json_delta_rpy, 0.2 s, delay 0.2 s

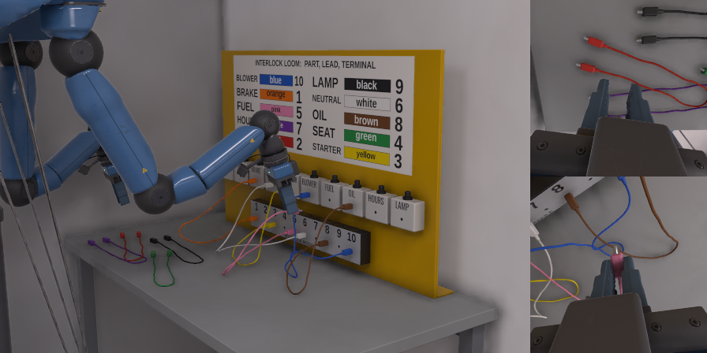R 581 -303 188, 27 -10 -96, -33 -94 0, 13. L 375 290 135, 25 -4 -97, -17 -98 0, 24. Base. Camera -450 -1723 596, 55 82 -18, 83 -56 -2

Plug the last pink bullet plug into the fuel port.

{"right": {"position": {"x": 34.4, "y": 3.2, "z": 0.9}, "rotation": {"roll": 0.1, "pitch": 0.1, "yaw": 5.0}, "grip": 0.00}}
